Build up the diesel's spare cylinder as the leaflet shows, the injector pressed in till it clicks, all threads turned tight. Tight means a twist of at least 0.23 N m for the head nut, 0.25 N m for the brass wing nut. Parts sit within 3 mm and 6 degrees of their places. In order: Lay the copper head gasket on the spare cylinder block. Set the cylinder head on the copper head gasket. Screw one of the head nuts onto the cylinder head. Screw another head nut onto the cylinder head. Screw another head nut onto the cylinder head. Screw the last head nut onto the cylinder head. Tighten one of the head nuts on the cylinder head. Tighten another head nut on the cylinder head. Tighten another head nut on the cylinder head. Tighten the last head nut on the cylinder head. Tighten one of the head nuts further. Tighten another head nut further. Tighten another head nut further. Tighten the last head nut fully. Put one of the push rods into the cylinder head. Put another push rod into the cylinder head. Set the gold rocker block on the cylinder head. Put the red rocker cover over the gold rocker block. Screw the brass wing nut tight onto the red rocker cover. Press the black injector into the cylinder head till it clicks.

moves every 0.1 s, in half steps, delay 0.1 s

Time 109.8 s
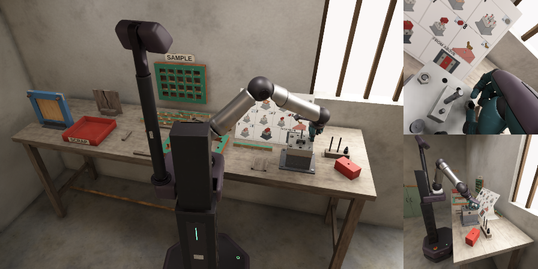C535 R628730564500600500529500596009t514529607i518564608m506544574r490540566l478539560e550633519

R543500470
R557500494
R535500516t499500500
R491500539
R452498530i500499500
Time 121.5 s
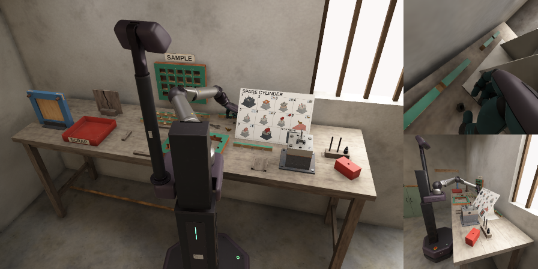C535 R540756661500600500600500493016t517525607i518568608m506544574r490540566l478539560e460675594

hold
hold
R504498498
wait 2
R502514497501506503500
R503530495501510503500
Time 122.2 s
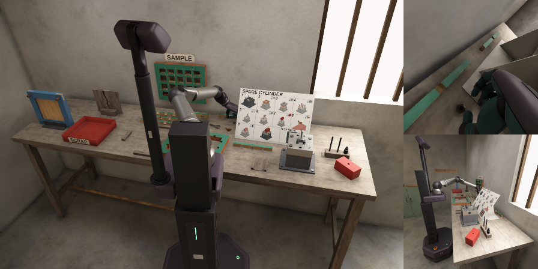C535 R540756661501600500600499493016t517525607i518568608m506544574r490540566l478539560e460676594

R503544495499510502500
R503548495500508500500
R500540496
R499530497
hold
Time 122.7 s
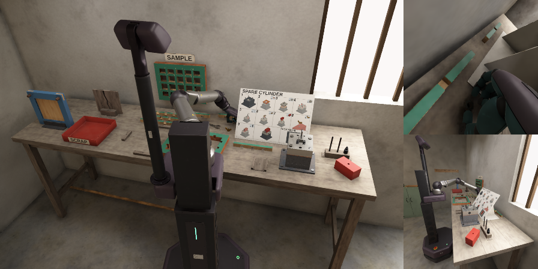C535 R540764661500600500599500487016t517525607i518568608m506544574r490540566l478539560e462681596

hold
R501504498i499501501
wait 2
Rt500505500i500496501
hold
Ri500495501
